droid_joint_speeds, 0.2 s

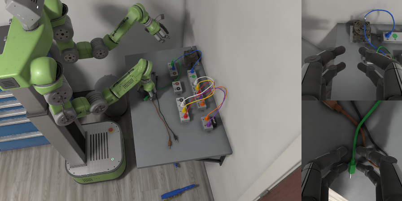R joints -25 -9 66 55 57 -144 123, 474 -16 15, 0 0 -100, 76 -65 0, 16, tips 18 -16 146, 18 16 146, -18 16 146, -18 -16 146. L joints 11 -5 72 66 45 -116 121, 633 272 195, 61 0 -79, 0 -100 0, 24, tips 18 20 147, 18 -20 147, -18 -20 147, -18 20 147. Torso joints 682. Base. Camera 440 -899 1246, 3 56 -82, 99 -14 -6

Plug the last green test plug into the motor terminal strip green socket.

[0.00, 0.00, 0.00, 0.00, 0.00, 0.00, 0.00, 0.90, 0.000, 0.022, 0.000, 0.000, -0.019, 0.000, 0.000, -0.018, 0.001, 0.000, 0.018, 0.001, 0.00, 0.00, 0.00, 0.00, 0.00, 0.00, 0.00, 0.80, 0.000, 0.000, 0.000, 0.000, 0.000, 0.000, 0.000, 0.000, 0.000, 0.000, 0.000, 0.000, 0.000, 0.000, 0.000, 0.00]
